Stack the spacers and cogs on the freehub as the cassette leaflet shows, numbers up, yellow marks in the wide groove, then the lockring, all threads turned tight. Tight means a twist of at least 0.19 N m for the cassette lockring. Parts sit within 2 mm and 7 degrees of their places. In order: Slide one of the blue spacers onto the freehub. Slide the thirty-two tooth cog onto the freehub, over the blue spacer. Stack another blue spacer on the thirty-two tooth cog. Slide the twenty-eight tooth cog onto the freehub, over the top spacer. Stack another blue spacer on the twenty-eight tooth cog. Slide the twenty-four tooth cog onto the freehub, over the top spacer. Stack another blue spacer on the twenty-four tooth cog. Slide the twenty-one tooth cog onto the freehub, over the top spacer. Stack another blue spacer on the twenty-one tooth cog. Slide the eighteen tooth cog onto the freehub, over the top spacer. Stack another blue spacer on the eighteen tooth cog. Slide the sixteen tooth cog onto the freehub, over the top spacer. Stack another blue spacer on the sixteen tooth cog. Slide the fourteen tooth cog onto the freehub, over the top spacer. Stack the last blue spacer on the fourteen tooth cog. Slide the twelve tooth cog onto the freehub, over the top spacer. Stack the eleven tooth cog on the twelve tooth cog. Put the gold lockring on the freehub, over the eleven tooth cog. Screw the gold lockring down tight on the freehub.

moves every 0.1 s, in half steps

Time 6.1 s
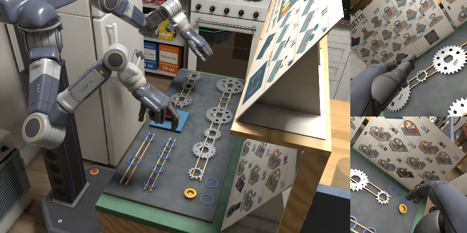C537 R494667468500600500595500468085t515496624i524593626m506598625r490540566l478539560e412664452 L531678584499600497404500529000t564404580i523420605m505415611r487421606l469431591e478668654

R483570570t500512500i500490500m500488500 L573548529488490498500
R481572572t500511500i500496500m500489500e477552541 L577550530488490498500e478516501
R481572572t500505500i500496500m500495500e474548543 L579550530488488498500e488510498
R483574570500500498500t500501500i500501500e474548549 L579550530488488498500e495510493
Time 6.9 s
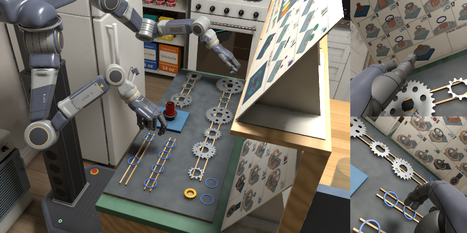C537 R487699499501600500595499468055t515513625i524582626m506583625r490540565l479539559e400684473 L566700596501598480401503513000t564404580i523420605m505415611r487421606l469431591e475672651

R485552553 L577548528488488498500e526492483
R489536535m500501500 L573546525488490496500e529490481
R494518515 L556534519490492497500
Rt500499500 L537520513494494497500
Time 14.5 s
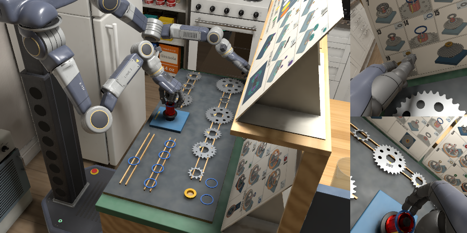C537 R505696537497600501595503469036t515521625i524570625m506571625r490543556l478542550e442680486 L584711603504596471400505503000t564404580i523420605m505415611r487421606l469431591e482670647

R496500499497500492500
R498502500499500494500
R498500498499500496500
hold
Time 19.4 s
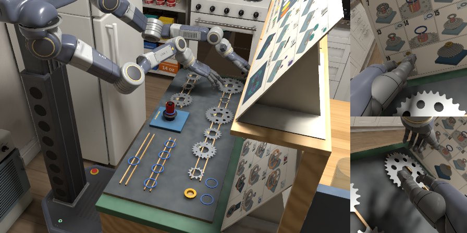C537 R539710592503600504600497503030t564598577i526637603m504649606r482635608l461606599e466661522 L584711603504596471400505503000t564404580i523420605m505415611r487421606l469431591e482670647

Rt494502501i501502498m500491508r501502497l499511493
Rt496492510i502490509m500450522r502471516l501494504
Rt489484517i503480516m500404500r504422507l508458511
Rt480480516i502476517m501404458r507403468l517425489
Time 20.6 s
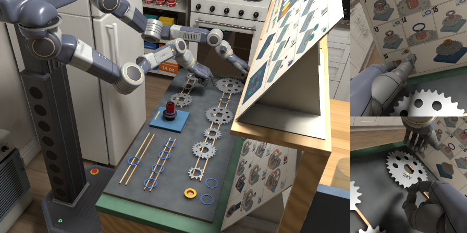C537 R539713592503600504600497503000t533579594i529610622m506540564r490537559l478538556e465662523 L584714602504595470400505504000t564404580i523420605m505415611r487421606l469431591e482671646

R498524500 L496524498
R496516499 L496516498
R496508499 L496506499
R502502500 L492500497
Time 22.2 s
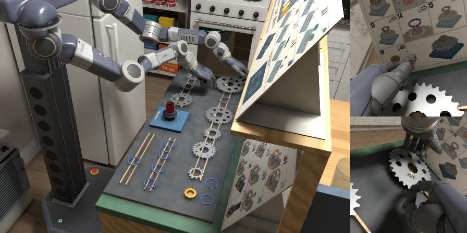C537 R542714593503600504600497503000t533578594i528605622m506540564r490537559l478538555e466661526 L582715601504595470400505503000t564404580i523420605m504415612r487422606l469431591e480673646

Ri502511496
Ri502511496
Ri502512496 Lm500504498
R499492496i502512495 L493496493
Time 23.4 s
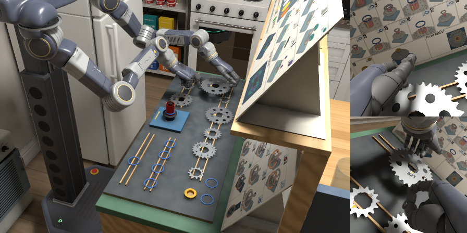C537 R519705578504600505599496489000t533578594i529609622m506540564r490537559l478538555e458672508 L560707580500595470402505519000t564404580i523420605m505415611r487421606l469431591e473678645

R432470449498516500500i502513494 L421474425500516500500
R432470449500516500500e476518471 L421472425500516500500
R432470447500516500500 L419472425500516502500
R432470447498516500500 L419474427500516502500
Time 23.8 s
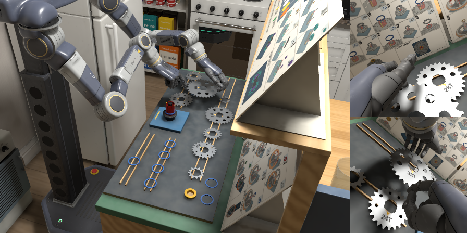C537 R503700567505600504597496478000t533578594i529609622m506540564r490537559l478538555e451678501 L545701564496595470405505530000t564404580i523420605m505415611r487421606l469431591e472680642

R434470447498516500500i502513493 L419474427500516500500e510502481
R438472450500516500500 L422474430500514500500e514498482
R451480459500514500500i502514493 L437480444500512502500r500504499
R466486469498510500500i502513494 L451488457500510502500
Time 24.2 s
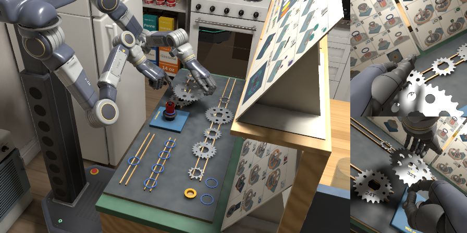C537 R489695557505600504595497468000t533578594i529609621m506540564r490537559l478538555e444682497 L531696550493595471408505539000t564404580i523420605m505415611r487421606l469431591e474681638

R471490474498508500500i502514494 L458492466500508500500
R474486481500508498500e459530519 L458492466500506500500m501507499
R465492471500510500500e414556545 L449496459500508500500
R449504455500514500500e384558542 L433502443500512500500r501504499
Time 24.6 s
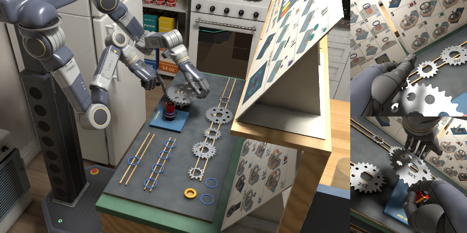C537 R482693552504600503593497463000t533578594i529609622m506540564r490537559l478538555e433689501 L523695543491595472410505544000t564404580i523420605m505416611r486422605l469431591e476681635

R446510453498516498500e386540524 L427508438500514500500
R457512460498512498500i501514493 L440512450500512500500
R475508475500508500500 L458512468
R492502487 L478506485498504500500m500506499r501503500
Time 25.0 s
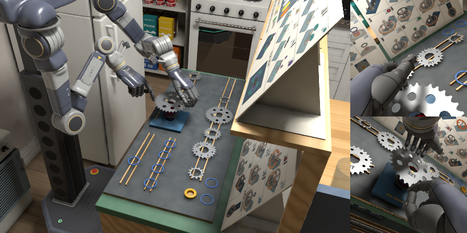C537 R472696545504600503590498456000t533578594i528609622m506540564r490537559l478538555e412695505 L512697533489596473414505550000t564404580i523420605m505416611r487422605l469431591e476682630

R503498494498504498500
hold
hold
R502496496498500502500e508500503 L488500498499500504500m500507498
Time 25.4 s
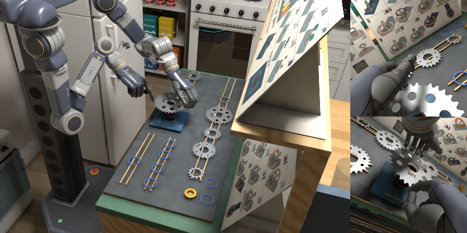C537 R472696544505600502589497455000t533578594i528610621m506540564r490537559l478538555e411695506 L512697532489595472414505551000t564404580i523420605m505415612r487421606l469431591e476682630

R502494496498500504500e513500508 L488502500497500506500
R506492499498502504500i503514493e514500514 L490504501497500506500r500504499
R508490499498502504500e507502527 L490504501497500508500
R506492499498502504500e493504535 L490504501497500508500m500507498
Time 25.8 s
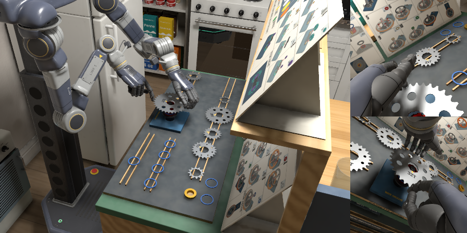C537 R472695544500600500590500456000t533578594i529609622m506540564r490537559l478538555e413695509 L512698532485594470414502551000t564404580i523420605m505415611r487421606l469431591e475683630

R502498496498502504500e488504529 L490504501497500506500r500504499
R501502496e490502515 L488504498
Ri502515493 Lm500507498
R502500496 L488502498
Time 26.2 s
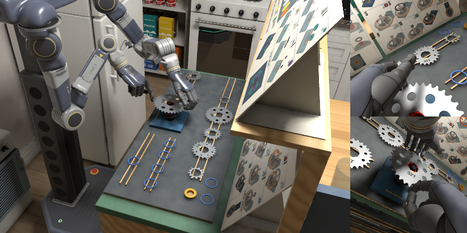C537 R472696545498600499590502456000t533578594i529609622m506540564r490537559l478538555e411696513 L512699532483594469414501551000t564404580i523420605m505416611r487422606l469431591e475683630

R501498496500500498500 L488500500
R501498494500498498500i502515492 L486500500500498500500m500507498
R501498494i502516491
R502498500500506498500 L486498496500504500500
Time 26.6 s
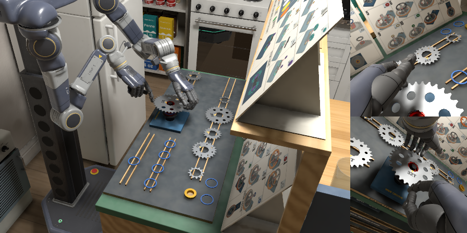C537 R471696544498600499590501457000t533578594i529611621m506540564r490537559l478538555e409696513 L511699533483594469413501549000t564404580i523420605m504415611r486422606l469431591e474684630

R505500507499510496500i502514492 L486498496498508498500
R505504505499506494500i502513493 L486500498499506496500
R502504498499500492500 L488500500499500494500
R501504490499496492500 L488498500499494494500
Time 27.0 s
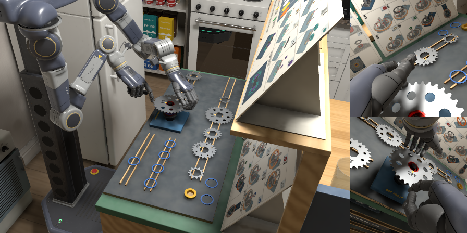C537 R471697545500600498589499454000t533578594i528610621m506540564r490537559l478538555e408696512 L511699532484594469415503552000t564404580i523420605m504415611r486422606l469431591e473684631

R501504490501494494500i504514493 L488498498499494496500m501508498r501503499
R502502496501498494500 L490500499499500496500
R506502501499504494500
L490500501500502498500
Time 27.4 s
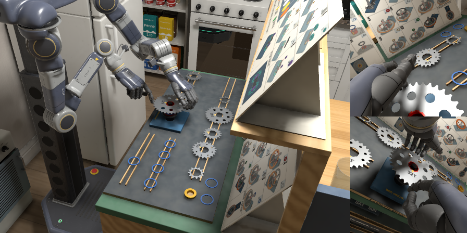C537 R471699544504600498590495456000t533578594i529610621m506540564r490537559l478538555e404696511 L511699532489594468414507550000t564404580i523420605m505415611r487421606l469431591e471685631

hold
hold
R504506499 L488510498e494502503
R504516499i503514494 L488520498e487504504
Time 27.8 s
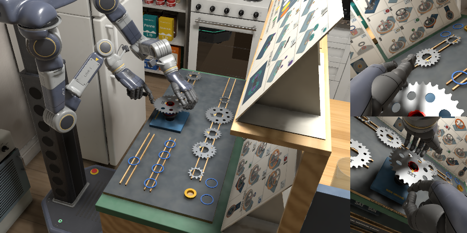C537 R471700544504600498589495455000t533578594i529610621m506540564r490537559l478538555e403696511 L511700532489594468414507551000t564404580i523420605m505415611r487421606l469431591e471685631

R504524497 L490526501
R504526497 L490528501r500504499
R504522499 L490526499
R502516498 L490520499
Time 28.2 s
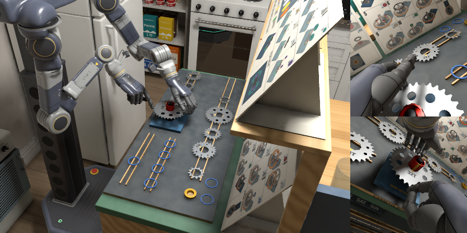C537 R471706544504600497589495456000t533578594i529611622m506540564r490537559l478538555e398696509 L511706532489594468414507551000t564404580i523420605m505415611r487421606l469431591e467687632

R498508498i502514492 L496512499
R494500499i502513493 L502504498m500508498
R490496503i502513492 L506500497
R486494502 L511498495m500506499
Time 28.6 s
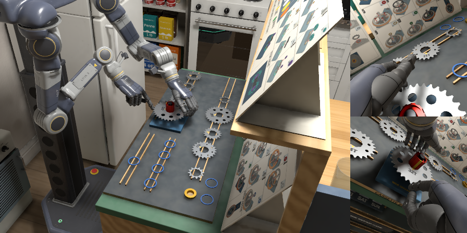C537 R469707545505600498589495455000t533578594i530618618m506540564r490537559l478538555e396696508 L512708532489594468414507551000t564404580i523420605m505419610r487425605l469431591e468687631

R486494502 L512496498m500504499r500499501
R488496498i500503497 L510492497m500497501r500497501
R492496483500498500500i500502497 L504478499m500493502
R497498463i499494502 L500462500
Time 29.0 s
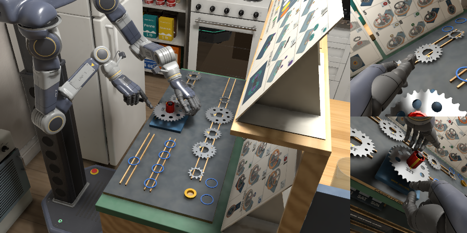C537 R467706543505600498589494456000t533578594i531621617m506540564r490537559l478538555e393695507 L515706531489594468414507551000t564404580i523420605m505420610r487423606l469431591e471685631

R504500438502496500500i499492503 L499446504m500496501r500499500e534480502
R511500417502494502500i499494503 L502442512502502498500
R528500411500494502500i499497501 L514466532506504497500
R547502417500492500500i500501499 L526498552511504495500
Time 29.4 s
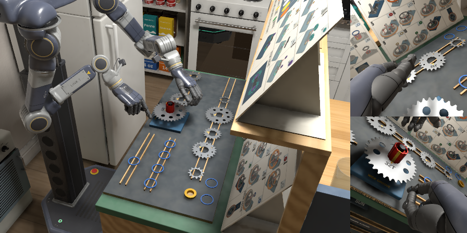C537 R471706527503600499591496459000t533578594i529609623m506540564r490537559l478538555e383693508 L516696535490595470415507552000t564404580i523420605m505416611r487422606l469431591e477681633

R564502427500492500500i500500499 L536520569513506494500
R573500437500494500500i500502498 L538530579515508492500e482494546
R576502439500494500500i500503498 L538534583517506492500e482490548
R576502439500494500500 L538532581517506492500
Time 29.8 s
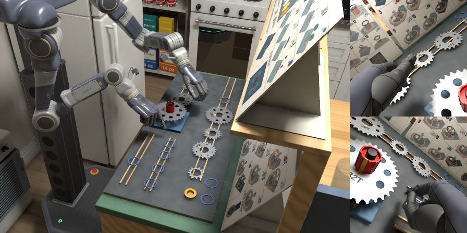C537 R487707512502600499593498464000t533578594i528606624m506540564r490537559l478538555e394696512 L525702552494598482418506557000t564404580i523420605m505416611r487422606l469431591e472680642

R574502441500494500500 L536532579515508492500
R568502444500494500500 L535530575515508492500
R552500454 L527522558513504496500
R536500470500498500500 L517514538508502497500
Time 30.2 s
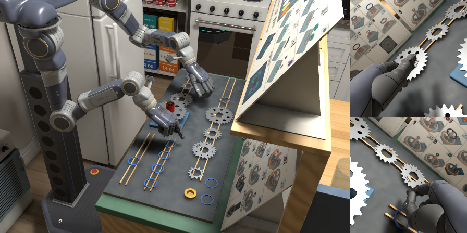C537 R502708500501600500595499468000t533578594i528606624m506540564r490537559l478538555e409696513 L533708568498600492421503561000t564404580i523420605m505416611r487422606l469431591e468679649

R516500486 L508506519
R502498496 L501502506
R498498500498500498500
hold
